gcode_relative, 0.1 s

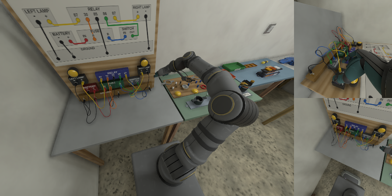R 530 -83 273, 65 1 -76, -1 100 0, 31, tips 13 10 104, 13 69 105, 5 36 62. Base. Head -15 48. Camera 16 138 669, 65 -17 -74, -26 -97 0

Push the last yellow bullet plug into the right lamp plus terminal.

M2
